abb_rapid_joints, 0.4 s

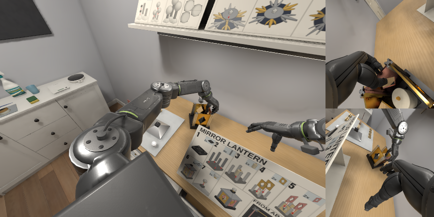R joints 95 23 -102 75 118 -50 -36, 579 0 241, 0 0 -100, 20 98 0, 81, tips 13 -10 103, 18 89 104, 3 90 105, -11 90 102, -24 88 86. L joints 76 36 -87 44 117 -53 -58, 671 267 138, 2 0 -100, -60 80 -1, 18, tips 12 -24 105, 18 -54 105, 3 -55 105, -11 -55 102, -23 -56 92. Torso joints 830. Base. Head 52 44. Camera 107 66 654, 45 57 -69, 78 -62 0
T_ROB_R: MoveAbsJ [94.9,23.0,-101.9,74.8,118.2,-49.9,-36.5], vmax, fine, tool0;
T_ROB_R: g_MoveTo 80.6;
T_ROB_R: Set_thumb [12.6,-10.4,103.3];
T_ROB_R: Set_index [17.7,89.0,104.3];
T_ROB_R: Set_middle [3.3,89.6,105.3];
T_ROB_R: Set_ring [-10.5,89.9,102.2];
T_ROB_R: Set_little [-23.6,87.9,85.7];
T_ROB_L: MoveAbsJ [76.2,35.7,-87.4,44.4,117.4,-52.9,-58.3], vmax, fine, tool0;
T_ROB_L: g_MoveTo 18.3;
T_ROB_L: Set_thumb [12.4,-23.7,104.9];
T_ROB_L: Set_index [18.1,-54.4,105.2];
T_ROB_L: Set_middle [3.2,-54.9,105.3];
T_ROB_L: Set_ring [-10.9,-55.3,101.9];
T_ROB_L: Set_little [-23.0,-56.1,91.5];
Set_torso [829.7];
Set_base [0.0,0.0,0.0];
Set_head [51.6,43.6];

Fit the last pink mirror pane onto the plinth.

T_ROB_R: MoveAbsJ [95.0,22.9,-101.9,74.9,118.1,-49.9,-36.4], vmax, fine, tool0;
T_ROB_R: Set_thumb [12.5,-10.3,103.3];
T_ROB_L: MoveAbsJ [79.4,44.5,-88.4,57.1,113.8,-52.0,-49.1], vmax, fine, tool0;
T_ROB_L: Set_thumb [12.4,-23.9,104.9];
T_ROB_L: Set_index [18.1,-55.0,105.2];
T_ROB_L: Set_middle [3.2,-55.0,105.3];
T_ROB_L: Set_ring [-11.0,-56.2,102.7];
T_ROB_L: Set_little [-23.0,-56.5,91.5];
Set_base [-0.1,0.0,0.0];
